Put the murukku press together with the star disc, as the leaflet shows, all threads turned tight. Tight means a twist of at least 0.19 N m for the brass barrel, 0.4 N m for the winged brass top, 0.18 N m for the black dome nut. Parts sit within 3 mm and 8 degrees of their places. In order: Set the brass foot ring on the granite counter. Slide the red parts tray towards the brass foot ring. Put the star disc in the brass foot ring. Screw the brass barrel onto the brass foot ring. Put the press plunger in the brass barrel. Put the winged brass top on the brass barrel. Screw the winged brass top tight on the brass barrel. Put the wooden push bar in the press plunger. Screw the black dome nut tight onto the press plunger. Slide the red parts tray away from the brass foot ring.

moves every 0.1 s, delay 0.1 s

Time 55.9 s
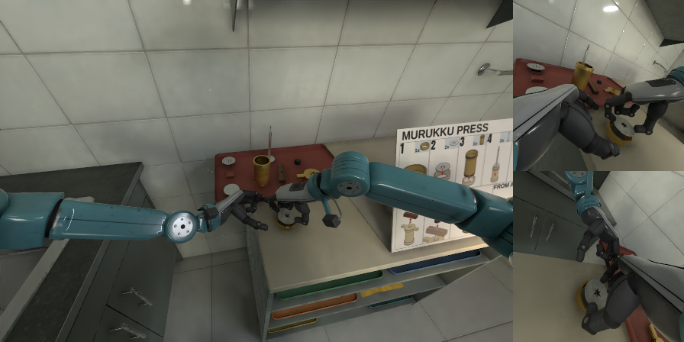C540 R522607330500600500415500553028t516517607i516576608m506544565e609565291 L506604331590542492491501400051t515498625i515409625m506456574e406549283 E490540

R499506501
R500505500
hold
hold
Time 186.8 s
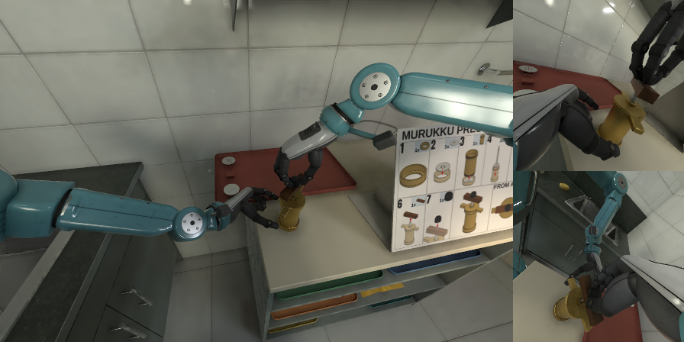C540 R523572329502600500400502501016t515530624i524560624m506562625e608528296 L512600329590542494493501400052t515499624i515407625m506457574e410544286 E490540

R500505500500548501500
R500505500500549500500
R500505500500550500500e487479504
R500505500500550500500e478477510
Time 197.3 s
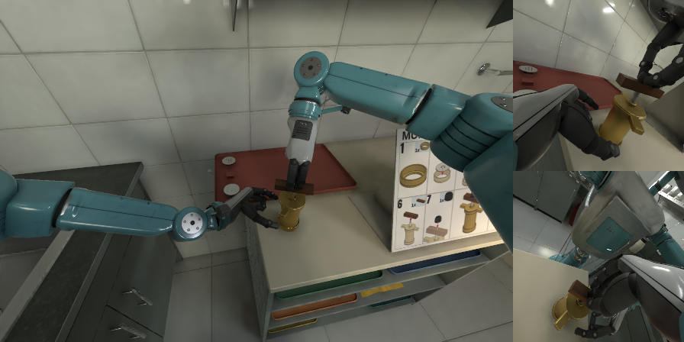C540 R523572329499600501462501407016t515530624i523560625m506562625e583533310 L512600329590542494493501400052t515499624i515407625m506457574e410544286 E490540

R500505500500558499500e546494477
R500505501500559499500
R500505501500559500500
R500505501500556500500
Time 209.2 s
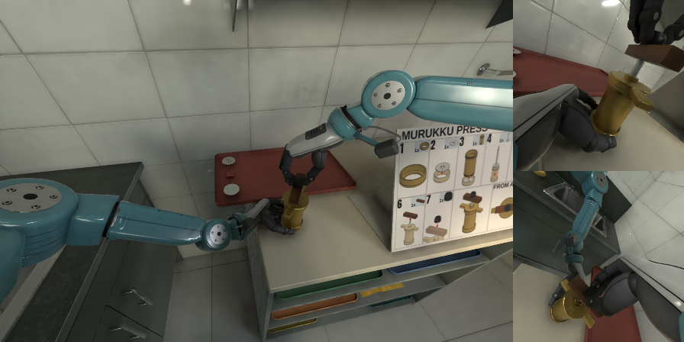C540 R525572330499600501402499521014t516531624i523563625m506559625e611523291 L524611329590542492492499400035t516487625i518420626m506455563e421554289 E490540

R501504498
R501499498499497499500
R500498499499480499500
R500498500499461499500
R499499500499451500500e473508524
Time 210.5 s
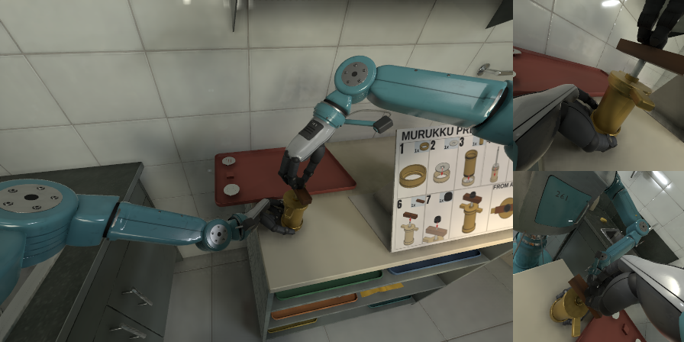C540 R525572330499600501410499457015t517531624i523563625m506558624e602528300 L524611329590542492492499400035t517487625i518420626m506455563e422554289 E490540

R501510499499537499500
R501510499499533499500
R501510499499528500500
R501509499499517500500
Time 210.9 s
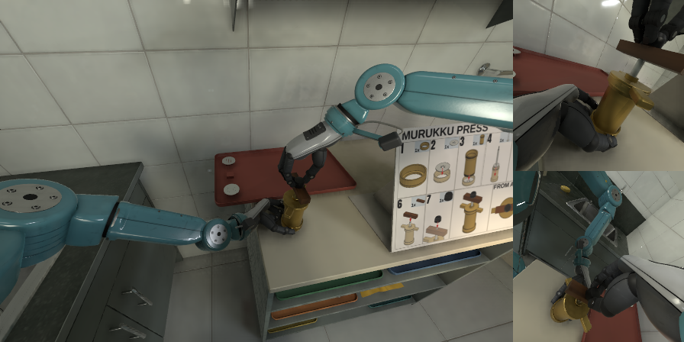C540 R525572329500600501400500505014t511531624i523561625m507560625e610524293 L524611329590543492491499400035t517487625i518420626m506455563e421554289 E490540

hold
R500509500t511536483i498483493
hold
hold
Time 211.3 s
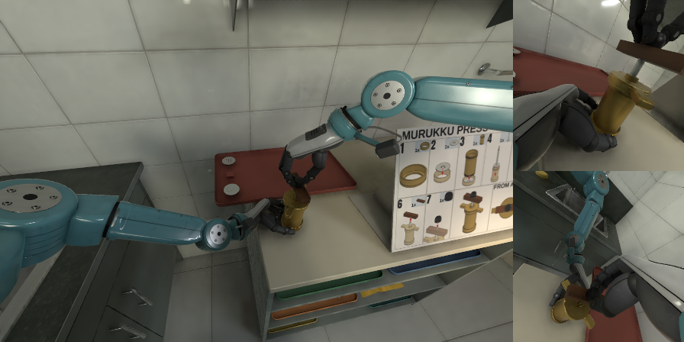C540 R525572329499600501402499519014t508532623i523560625m507560625e611524291 L524611329590542492491499400035t517487625i518420626m506455563e421554289 E490540

R501506499
R501503499499501499500
R501501499 Lt507460488
R500500499500501499500
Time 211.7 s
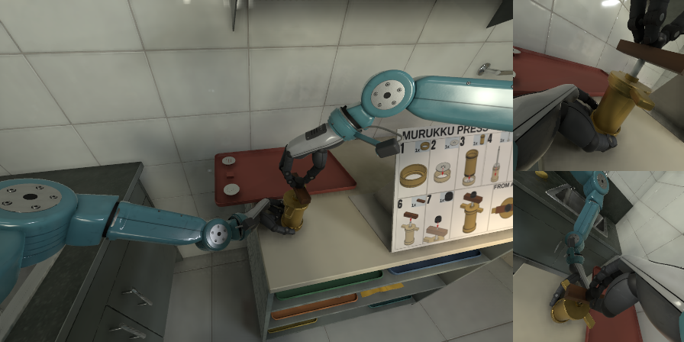C540 R525572329500600500402500519013t509532623i526560624m507560625e611524291 L524611329590542492491499400035t517487625i518420626m506455563e421554289 E490540

hold
R500500500
hold
hold
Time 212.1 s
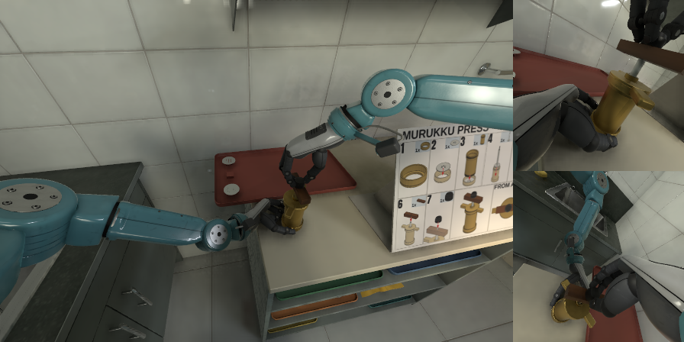C540 R525572329500600500402500520013t509532623i526560625m507560625e611523291 L524611329590543492492500400035t518487625i518420626m506455563e422554288 E490540

hold
R500500499500518500500e504491493
R501500499500535500500
R500500499500543500500
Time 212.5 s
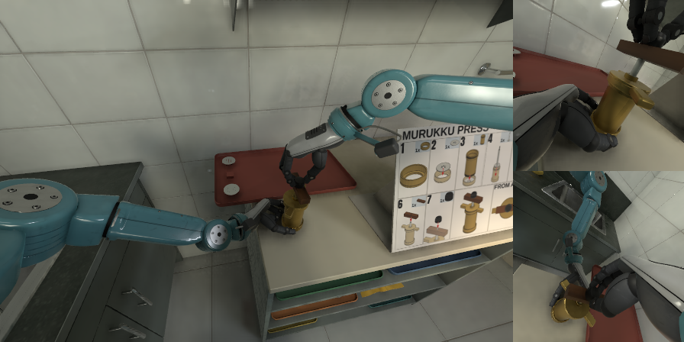C540 R525572329500600500403500522013t509532623i526560625m507560625e612522290 L524611329590543492492500400035t518487625i518420626m506455563e422554288 E490540

R500500499500543500500
R499500500501530500500e493485500
hold
R500500499500503500500
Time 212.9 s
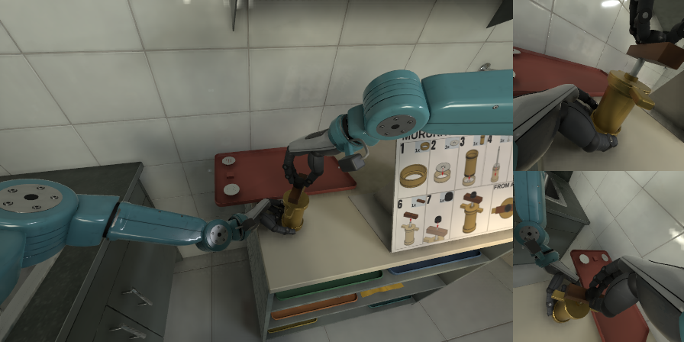C540 R525572329500600500431500573013t509532623i526560625m507560625e611516288 L524611329590542492492500400035t518487625i518420626m506455563e422554288 E490540

Rt510535484i495482493m498482491
Rt509531487i495484494m498484492
Rt506518494i497491497m500490496 Lt503475496i500525495
R500500500t501503499i500498499m501498499 Lt501496500i500504500
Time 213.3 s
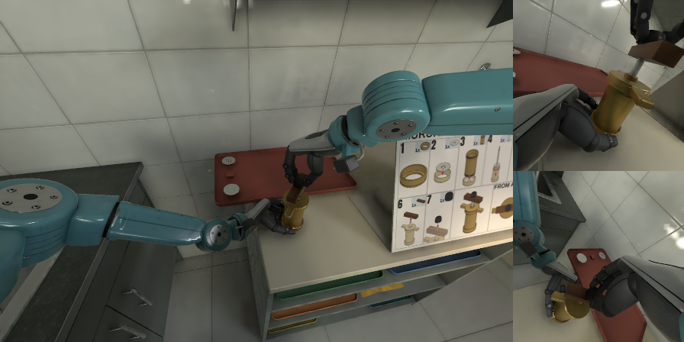C540 R525572329500600501436499577013t509532623i525561625m506560625e611515288 L524611329590543492492500400035t518487625i518420626m506455563e422554288 E490540

Rt499499500i501500500m501501500 Lt500501500i500499500
Rt499500500i501501500m501502500 Lt501501500i501499500
Rt500500499i500502500m501502500 Lt501501500i501498500
Rt500499499i500502499m501502500 Lt501501500i501498500
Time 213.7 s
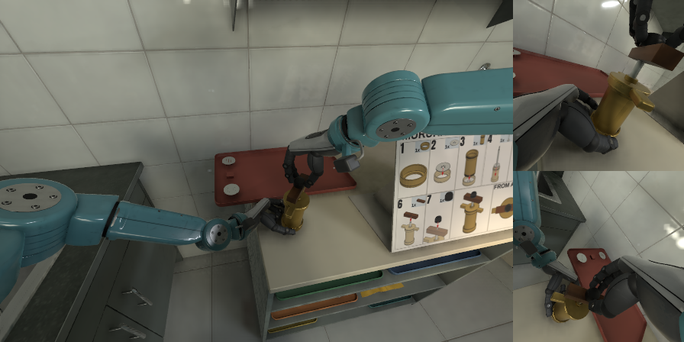C540 R525572329500600501436500576018t509529624i526562625m507562625e611515288 L524610329590542493492500400039t517490625i518418626m506455563e421554289 E490540

Rt502494500i500507500m500508500 Lt500508499i500493500m500501503
Rt505488501i499512501m499513500 Lt498506499i498494500m500501507
Rt505484501i499516501m499516500 Lt498502500i498497500m500501508
R500499500t504484501i498518500m499516500 Li498501500m500500506
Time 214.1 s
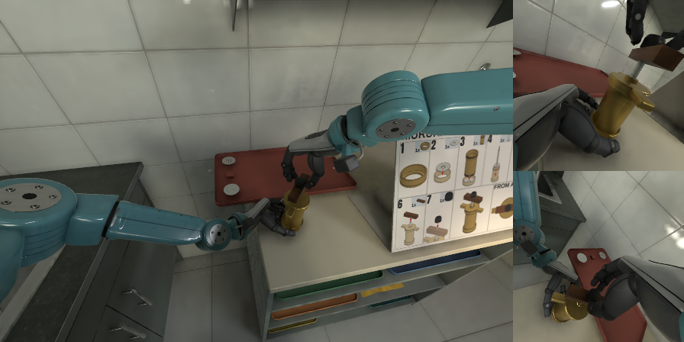C540 R525572329500600501435500576032t511523624i526570625m507571625e611515288 L524611329590542493492500400047t517496624i518412626m506457566e421554289 E490540

Rt502484500i499518500m500516500 Lt499498500m500500504
Rt501484500i499518500m500516500 Li499501500m500500503
Rt500483499i500516499m500517499 Lt499499500
Rt500485499i500512499m500515500
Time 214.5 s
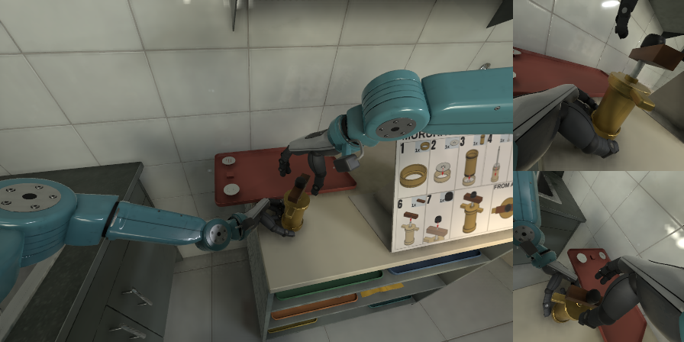C540 R525572329500600501435500576075t515502625i524593626m506592626e611515288 L524611329590542492492500400045t516494624i516412626m506457573e421554289 E490540

Rt500491499i500507499
Rm500504500
hold
hold
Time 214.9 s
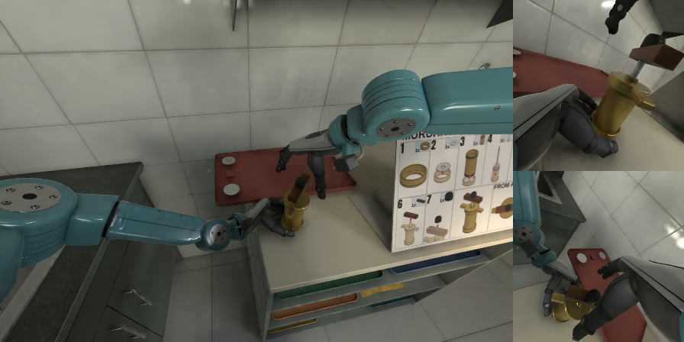C540 R525572329500600501435500576096t515487623i524605624m507606626e611515288 L524611329590542492492500400044t515494624i515412626m506457574e421554289 E490540

R500499500
R500497500
R500496500500497500500
R500497499502490500500
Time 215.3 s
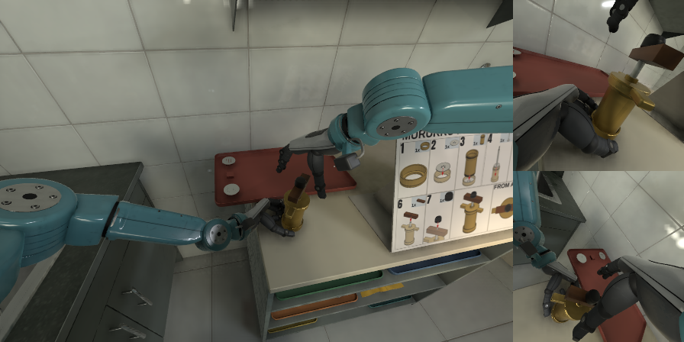C540 R525571329500600501435500576096t515488623i524604625m507606625e611515288 L524611329590542492492500400044t515494624i515412626m506457574e421554289 E490540

R501499499504483500500 L497499501
R501499499504481501500 L489495501
R501500500504481501500 L482491502
R500500499504481501500 L480490502
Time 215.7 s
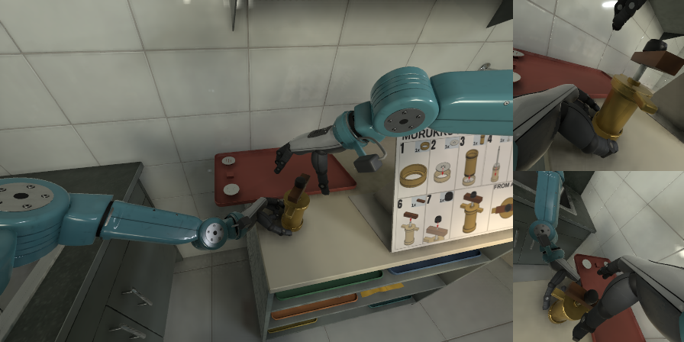C540 R525570329499600505419496559096t515488623i524604625m506606625e613517287 L521609329590542493492500400044t515494624i515412626m506457574e420553288 E490540

R500500499504480500500 L480490502
R501500500504480500500e503505499 L480489502
R501500500505481501500 L481487502500501500500
R501499499505481501500 L482486503500501499500
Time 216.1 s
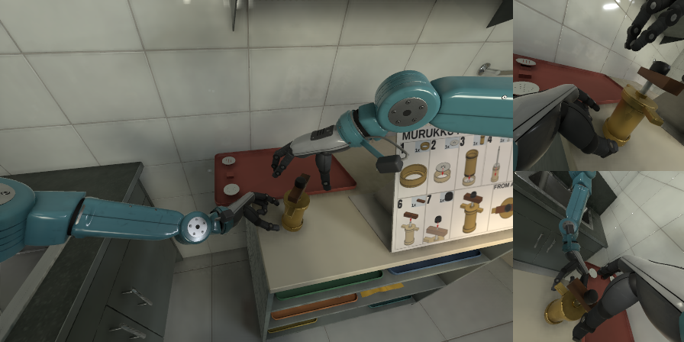C540 R526570329496599511406493534096t515488623i524604625m506606625e615521286 L512605330590542493492500400044t515494624i515412626m506457574e412550286 E490540

R501500499504481500500 L484485503500502498500
R501500500504481500500 L486483503500502498500
R501500500504480501500 L488481503499502498500
R501500500505480501500 L490479503499502497500
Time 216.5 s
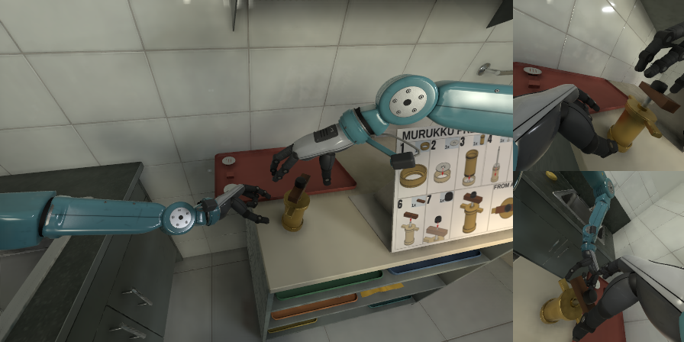C540 R526570329492599515401491510096t515488623i524604625m506606625e616524287 L507599331591541491490500401044t515494624i515412626m506457574e404549282 E490540

R501500500505481500500 L492479503500503497500
R500499500504481500500 L494479503500503497500
R501499500504481500500e495502506 L495478504500503498500
R501500499504481501500 L496478503500503498500
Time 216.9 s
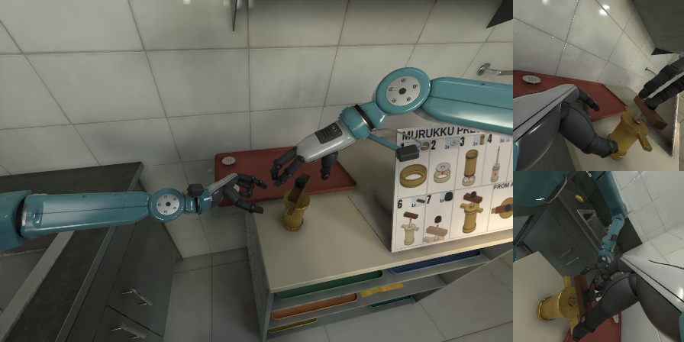C540 R526570329486597518403490477096t515488623i524604625m506606625e615528289 L503589333592537487486500401044t515494624i515412626m506457574e399549278 E490540

R501500499505481501500 L498478503500503498500
R501501500505480500500 L500478503499503498500
R501500501504480500500 L501477503499504499500
R501500500504481500500 L502477503500504499500
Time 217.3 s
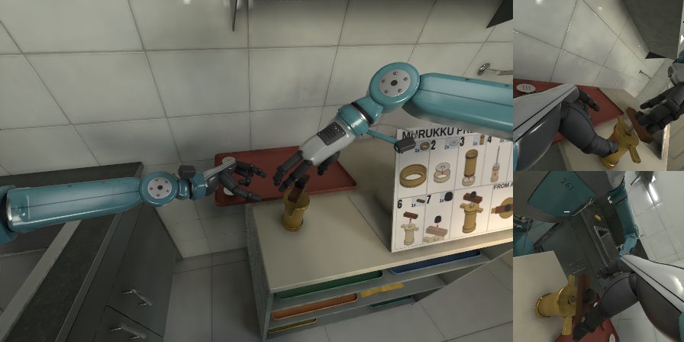C540 R526570329479596520414492450096t515488623i524604625m506606625e613529292 L502580334592535482481500402044t515494624i515412626m506457574e397549277 E490540

R501500500504481501500e491499508 L502477503500503500500
R501500500504481501500 L503477503500503500500
R501500500505481500500 L503480502500503500500
R501500500505481500500 L502490501
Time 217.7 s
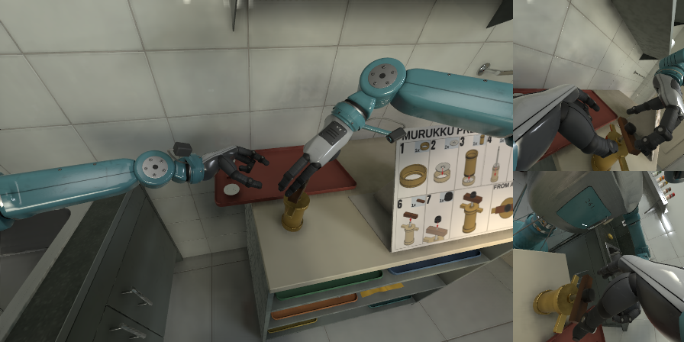C540 R526569329472594519431494428096t515488623i524604625m506606625e609530295 L503570335591534478476499403044t515494624i515412626m506457574e397546278 E490540

R501500501504481500500
R501500501504481500500
R500500500504484500500
R500500500502491500500 L500500500
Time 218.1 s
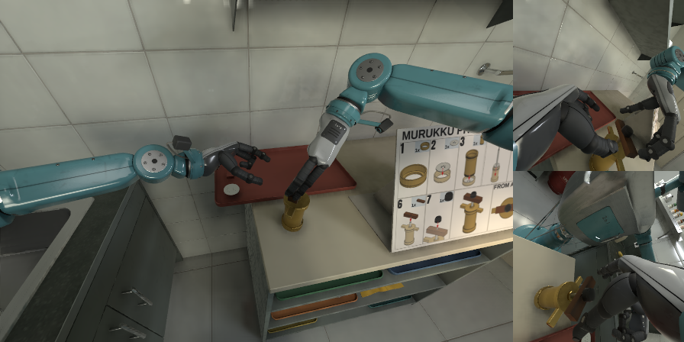C540 R527569329467593516453499412096t515488623i524604625m506606625e604530299 L503568335591534477476499403044t515494624i515412626m506457574e397545278 E490540

hold
hold
R501503499500503500500 L507500499500501500500t500499500
R501506498500504500500 L513501497500502500500t500493500i500506500
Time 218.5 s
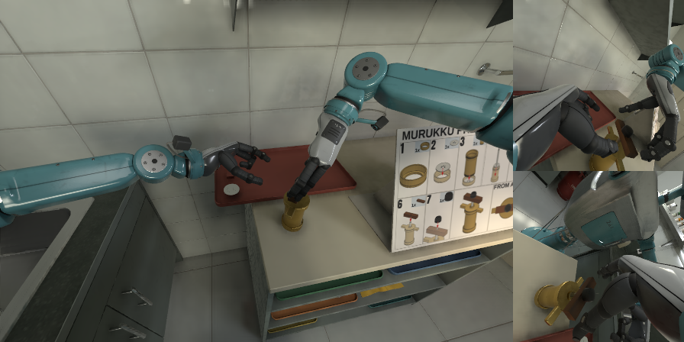C540 R526569329466593516458500409096t515488623i524604625m506606625e603531300 L503568335591534477476499403044t515494624i515412626m506457574e397545278 E490540

R502509499500504500500e506501496 L517501496500502500500t500489500i500510500
R501510500500503500500e504500497 L517501496501502500500t500489500i500510500
R500510500500503500500 L517501496501502500500t500498500i500502500
R500510499 L517501496500502500500t501486498i501514498m500500498
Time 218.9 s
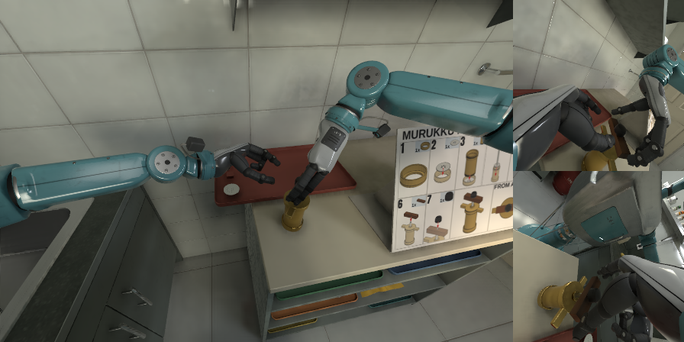C540 R527573328467593518453500412096t515488623i524604625m506606625e605531299 L510569333590535474472500404029t515483624i515422626m506457574e401544281 E490540

R500508500500501500500 L517502496500502500500t500499500i500504500m500499500
R500506500500501500500 L516503496500502500500m500500501
L516505496t500502501
L516506495500502500500
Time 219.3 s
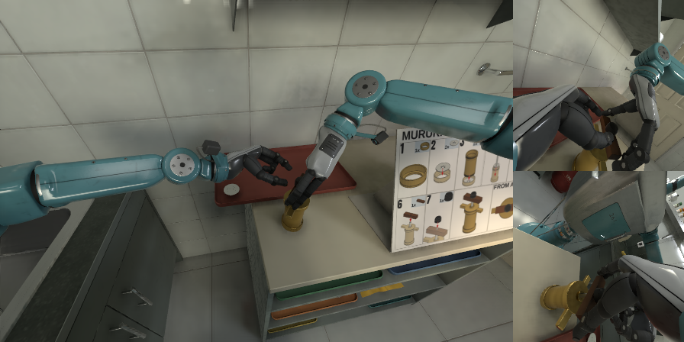C540 R527576328468593518451500413096t515488623i524604625m506606625e605533298 L517570332589535471470500405024t515481624i516427626m506457574e406544283 E490540

L514505496
L512505496500501499500
L510504497500501500500
L508504498500501500500
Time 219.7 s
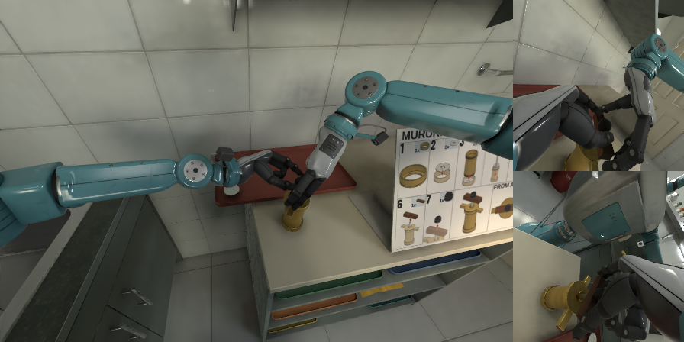C540 R527576328468593518451500413096t515488623i524604625m506606625e606533298 L522572330589534470468500405023t515480625i516426626m506457574e410545285 E490540

L504502499
hold
L500500500
hold
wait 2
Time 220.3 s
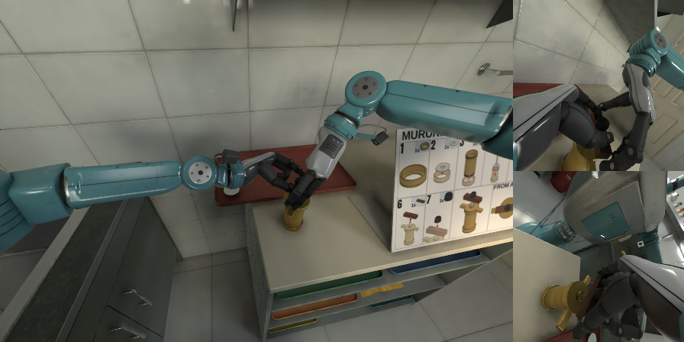C540 R527576328468593518451500413096t515488623i524604625m506606625e606533298 L525573329589534469467500406023t515479625i516426626m506457574e412546286 E490540

hold
L500500499
hold
hold
L500500500
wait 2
R499500501500501500500t500507502i500495501m500495500 Lt500493500i500506500
R498499501500502500500i500495501 L500501500
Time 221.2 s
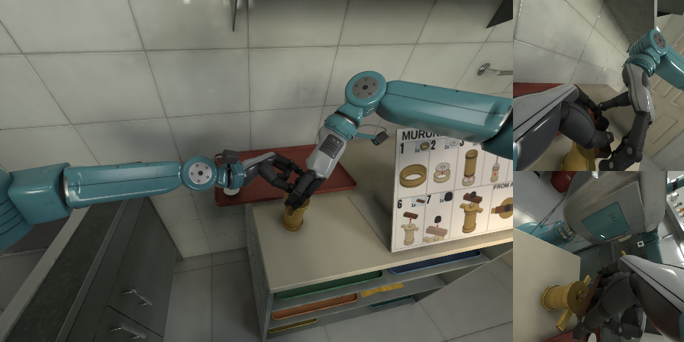C540 R527576328468593518451500413096t515488623i524604625m506606625e606533298 L525573329589534469467500406023t515479625i516426626m506457574e412546286 E490540

Rt500507501i500498500m500495500 Lt500494500i500506500
Rt500500501i500506498m500495500 Lt500495500i500507500
Rm500495500 Lt500495500i500506500
Rm500495500 Lt500495499i500502499
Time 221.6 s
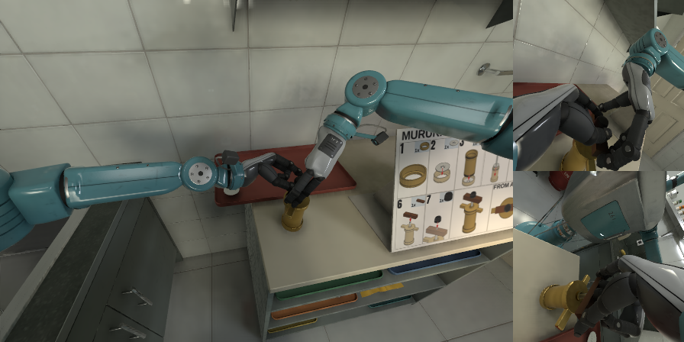C540 R526576328468593519449500414092t515492624i524599626m506600625e605533298 L525573329589534469467500406012t516472625i516433626m506457574e412546286 E490540

Ri500504499m500499500 Lt500494498i501509497
Rt500513503i500497501m500494500 Lt501482494i503521493m500500497
Rt501527503i499490502m500487500 Lt503471488i505532487
Rt501536502i499484503m500482499 Lt504468486i506533485m500500497
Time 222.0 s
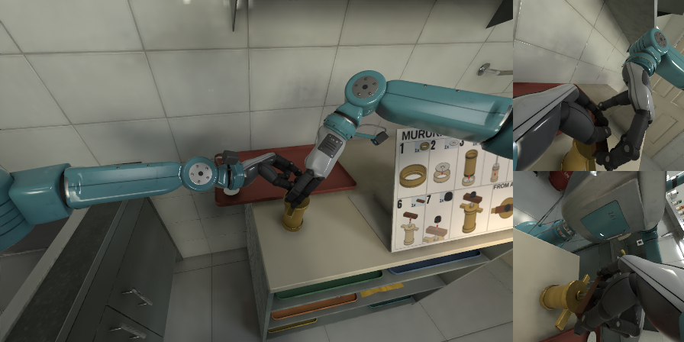C540 R526576328468593519449500414092t515493624i524601626m506598625e605533298 L525573329589534469467500406009t515470624i516435626m506457574e412546286 E490540

Rm500481499 Lm500500497
Rt500532500i499486502m500480498 Lm500500497
Rt500532500i498491501m501478498 Lt504468486m500500497
Ri498495501 Lm500500497
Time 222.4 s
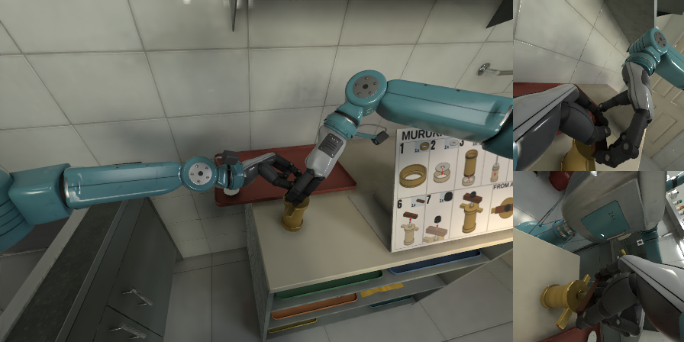C540 R527576329468593519449500414081t516500626i525592628m505598625e605533298 L525573329589534469467500406008t515469624i515437625m506457570e412546286 E490540

Rm501477498
L501500501500503500500m500500497
L501500502500509500500
L501500503500512500500m500500497
